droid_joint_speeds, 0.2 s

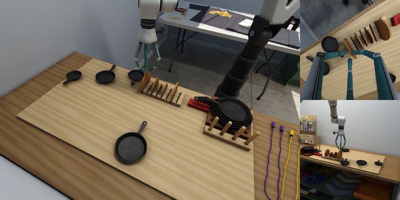R joints 49 126 -94 117 96 -46 -6, 101 -691 146, 0 0 -100, 99 -11 0, 24, tips 0 -19 199, 16 9 199, -15 9 199. Torso joints 486. Base. Camera 715 -824 596, -66 18 -73, 20 98 6

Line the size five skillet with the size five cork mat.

[-0.02, -0.12, -0.14, -0.06, -0.09, 0.16, 0.06, 0.93, 0.000, 0.042, -0.013, -0.050, -0.033, -0.018, 0.048, -0.029, -0.020, 0.000, 0.000, 0.000, 0.00]
